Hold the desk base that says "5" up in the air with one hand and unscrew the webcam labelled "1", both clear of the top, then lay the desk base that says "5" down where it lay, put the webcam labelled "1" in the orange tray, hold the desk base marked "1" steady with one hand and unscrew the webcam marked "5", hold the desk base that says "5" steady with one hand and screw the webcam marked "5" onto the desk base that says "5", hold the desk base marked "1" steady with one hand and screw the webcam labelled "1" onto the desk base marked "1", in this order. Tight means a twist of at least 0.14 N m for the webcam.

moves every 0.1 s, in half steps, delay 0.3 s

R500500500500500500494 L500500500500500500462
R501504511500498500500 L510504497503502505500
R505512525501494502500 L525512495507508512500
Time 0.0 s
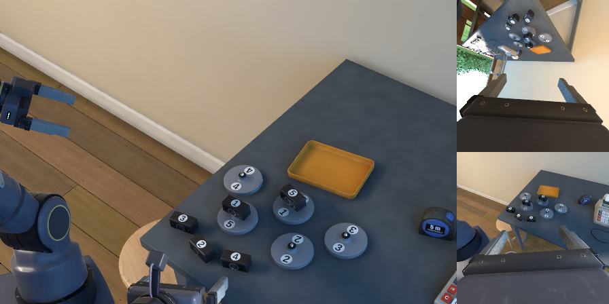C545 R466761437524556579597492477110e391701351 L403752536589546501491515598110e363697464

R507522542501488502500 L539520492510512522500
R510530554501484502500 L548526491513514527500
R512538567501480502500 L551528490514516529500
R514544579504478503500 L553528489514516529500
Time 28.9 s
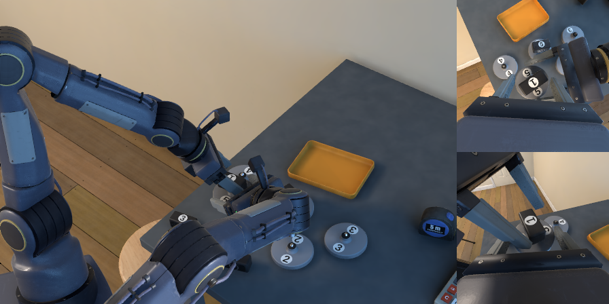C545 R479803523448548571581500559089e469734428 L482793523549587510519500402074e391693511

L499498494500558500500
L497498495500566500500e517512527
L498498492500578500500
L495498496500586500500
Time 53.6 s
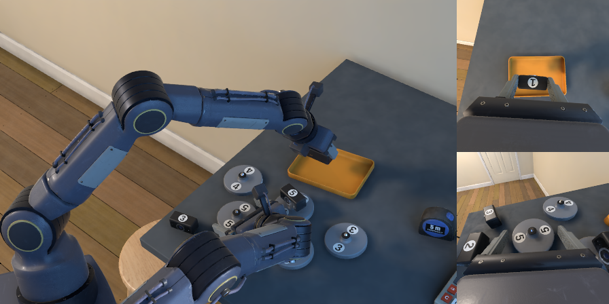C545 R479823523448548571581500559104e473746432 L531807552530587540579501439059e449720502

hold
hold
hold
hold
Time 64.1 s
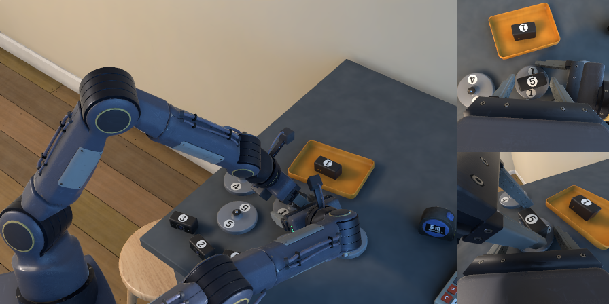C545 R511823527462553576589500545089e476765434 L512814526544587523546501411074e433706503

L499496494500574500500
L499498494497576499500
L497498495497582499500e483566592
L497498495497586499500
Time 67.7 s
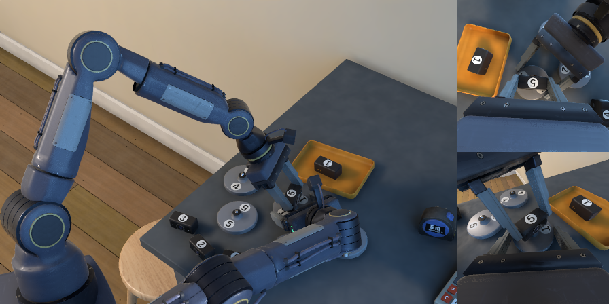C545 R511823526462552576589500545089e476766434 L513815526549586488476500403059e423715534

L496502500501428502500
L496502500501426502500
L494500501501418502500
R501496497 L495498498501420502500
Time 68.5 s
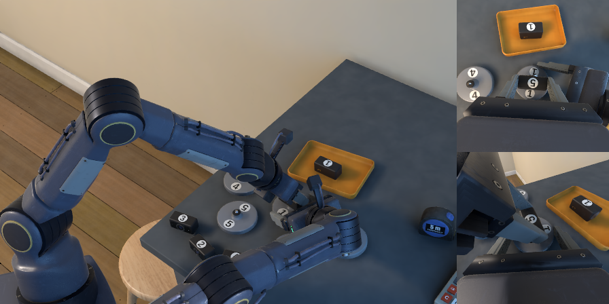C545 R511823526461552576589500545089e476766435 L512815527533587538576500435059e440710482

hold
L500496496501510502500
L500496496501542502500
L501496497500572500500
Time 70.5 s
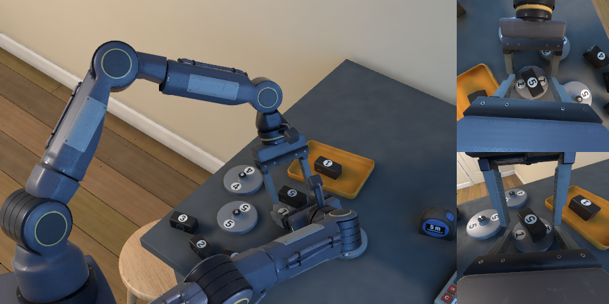C545 R511823527462553576589500545089e476766434 L512813525512587451403500477073e430737549

L495504496501580502500
L495502496501562502500
L495500498500540500474
L495500498500520500500
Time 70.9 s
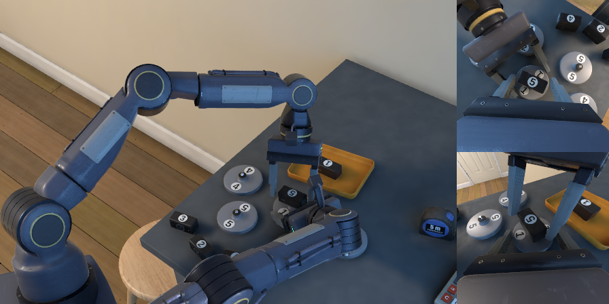C545 R511823527462552576589500545089e476766434 L511815525480586454408500539073e446749542

hold
L498498497
hold
hold
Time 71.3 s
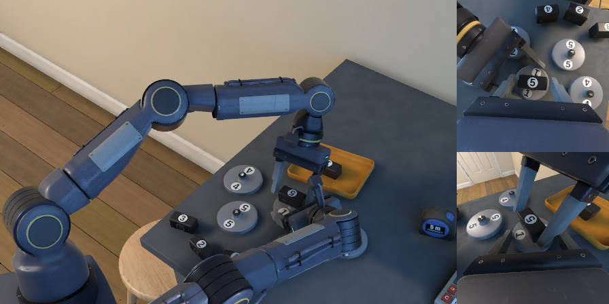C545 R511823527462553576589500545089e476766434 L510815525472586458417500556065e450753538

hold
hold
L501498497502462499500
L501498497502426499500
L499498498500414500500
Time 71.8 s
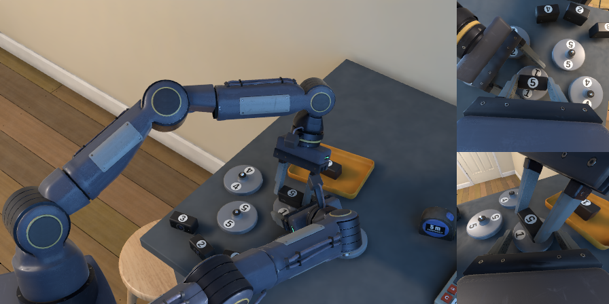C545 R511823527462552576589500545089e476766434 L511815525472586458417500556059e450752538

L501498497500410500500
L503498496502410499500
L502498499502412499500
L502498499500412500500
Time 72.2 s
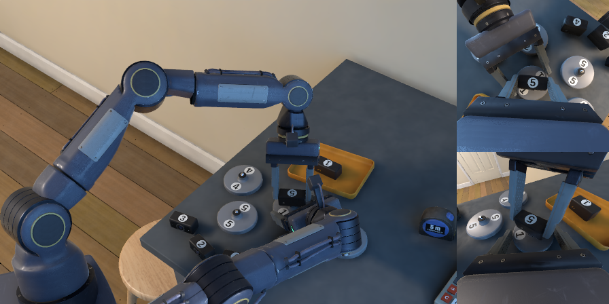C545 R511823527462552576589500545089e476766434 L511815525500586450400500499059e436742547

L500498500500410500500
L500498500501410502500
L498498501501412502500
L498498501501412502500
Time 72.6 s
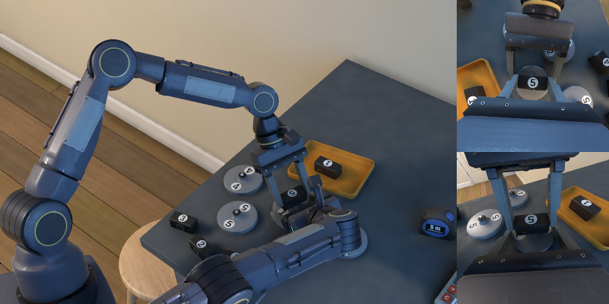C545 R511823527462552576589500545089e476766434 L512815525531586460421500438059e424728547

L497500502501412502500
L496500500501416502500
L496500500501422502500
L496500500501426502500e544470379
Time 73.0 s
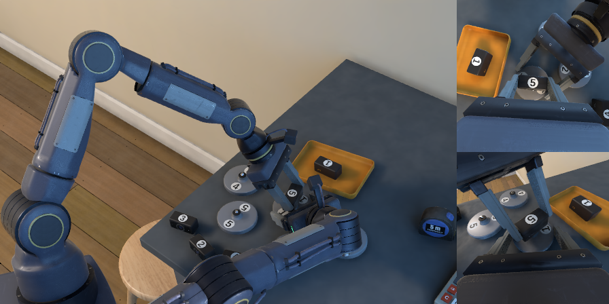C545 R511823527461552576589500545089e476766434 L513815526549586488475500403059e424714533

L494500501501424502500
L494500501499422503500
L494498501501416502500
L493496499500418500500
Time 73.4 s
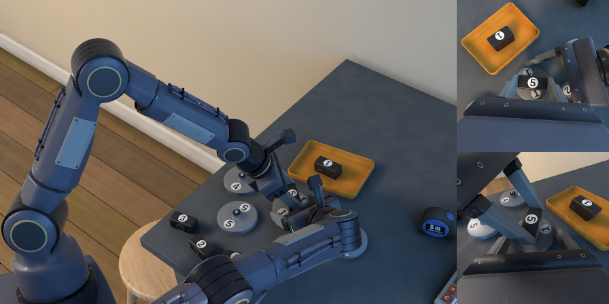C545 R511823527461552576589500545089e476766435 L513815527548586516532500405059e432706506

L495496498500436500500
L495496498500456500514
hold
L495498496501494502500
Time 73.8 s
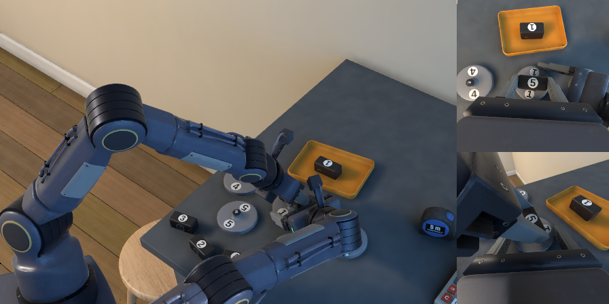C545 R511823526461552576589500545089e476766435 L512815527532587538577500437059e441711480

hold
L500498496500500500500
L499498498
L499498498500514500500
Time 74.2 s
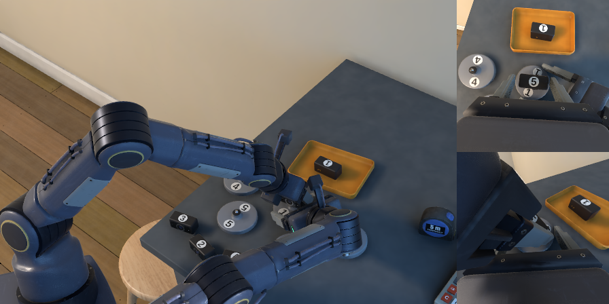C545 R511823526462553576589500545089e476766435 L512815527528587542583500445073e442713476

L499496498500548500500
L499496498500574500500
L498494497498584501500
L502494495498586501500
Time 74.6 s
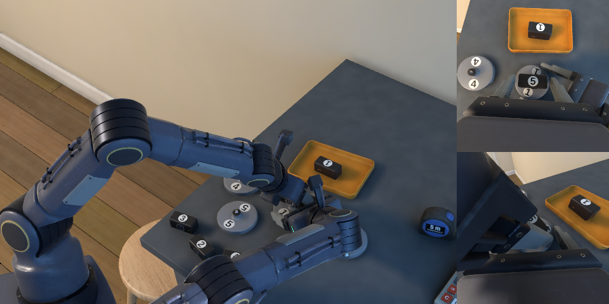C545 R511823526462552576589500545089e476766435 L512815527534587537573500432073e440710481

L502490495499582498500e450506652
L500490496499580498500e454520634
L499494494500578500500e462534620
L499496494500578500500
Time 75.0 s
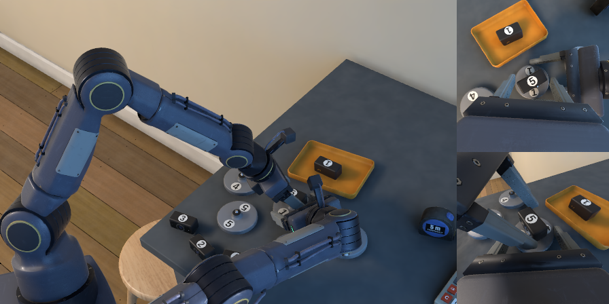C545 R511823527462553576589500545089e476766435 L513814526548587510521500402073e430707512

L497496495497580499500
L496496493497584499500
L496498493498588501500
L496500493498588501500
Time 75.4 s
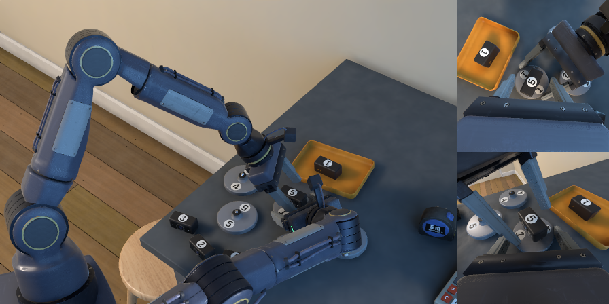C545 R511823527462553576589500545089e476766434 L512813526546587482463500407073e422715535

L497500495500590500500
L495502496499588498500
L494502494500588500500
L493504495500588500500
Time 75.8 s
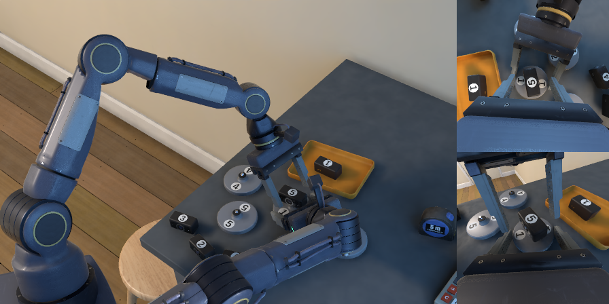C545 R511823527462553576589500545089e476766434 L512813525525587457414500449073e425729547

L493504495500588500500
L494504497500590500500
L496502497501578502500
L496502497501558502474
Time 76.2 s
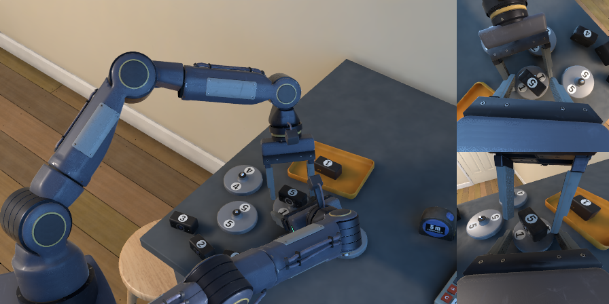C545 R511823527462553576589500545089e476766434 L511814525494587450401500513073e439743546

L495500496500536500500
hold
L496498497
hold
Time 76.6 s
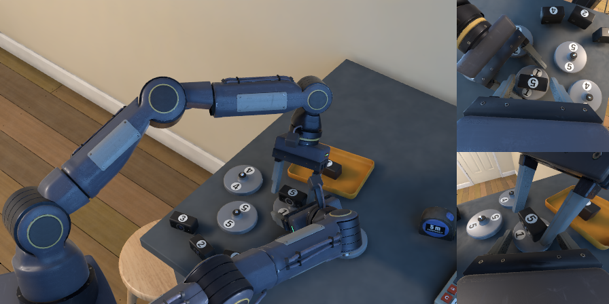C545 R511823527462552576589500545089e476766434 L511815525473586458416500554073e450752538

hold
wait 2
L500500496500464500500
L501500497502428499500
L501500497500412500500
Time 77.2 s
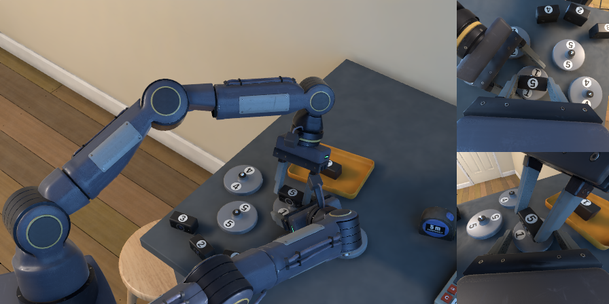C545 R511823527462552576589500545089e476766434 L511815525472586458417500555059e450752538

L501500497501412502500
L501500497501412502500
L502500499501412502500
L500500500501412502500
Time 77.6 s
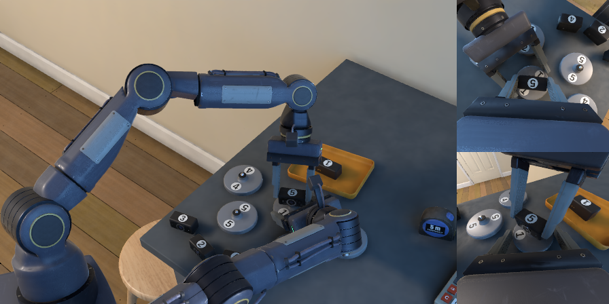C545 R511823527462553576589500545089e476766434 L511815525496586450400500508059e436741547

L500500500501410502500
L500500500501412502500
L498500501501414502500
L498500501501412502500
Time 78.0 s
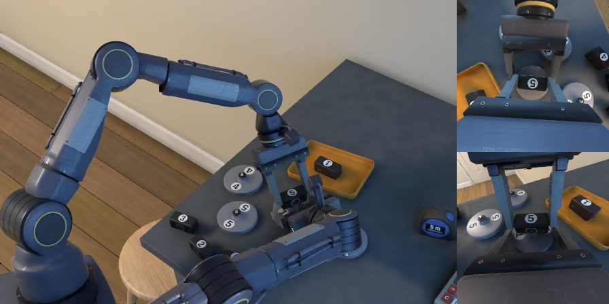C545 R511823527462552576589500545089e476766434 L512814525528586458417500444059e424727546

L498502501501414502500
L498502501501418502500
L496502500501426502500
L496502500499426503500e547470375
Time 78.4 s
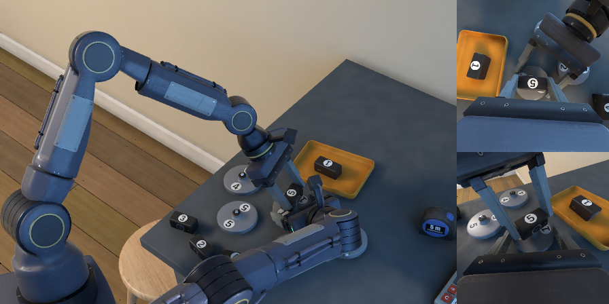C545 R511823527461552576589500545089e476766434 L513814526548586484469500405059e424713532

L496502500499424503500e549484367
L496502500499424503500
L496500500501418502500
L495498498501420502500
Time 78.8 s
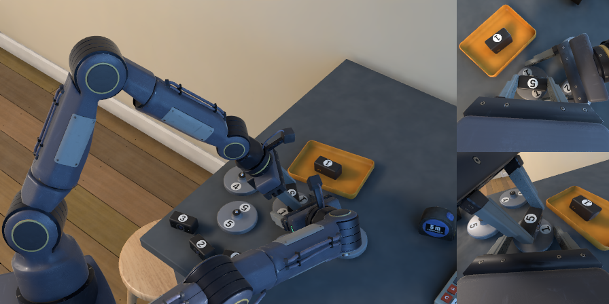C545 R511823527461552576589500545089e476766435 L513815527549586512526499403059e432706505

L495498498501434502500
L496498497500458500514
L496498497500478500500
L497498495501494502500
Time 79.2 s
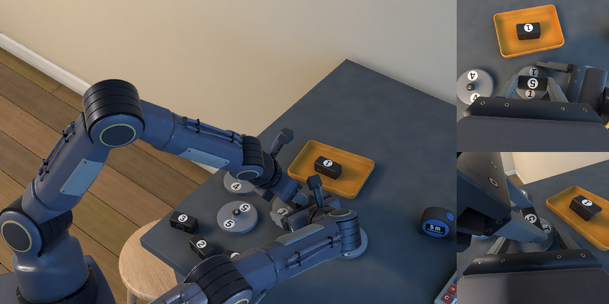C545 R511823526461552576589500545089e476766435 L512815527534587537574500433059e441711478

L497498495
hold
hold
L501496497500514500500
